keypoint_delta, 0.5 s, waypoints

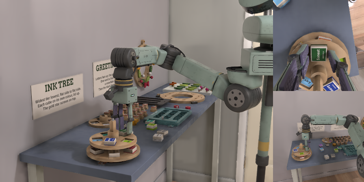R -45 359 1162, 0 100 0, 74 0 -68, 42. Camera 450, 0 19 98, 100 0 0

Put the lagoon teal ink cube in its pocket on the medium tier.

R559489682491500490506500511
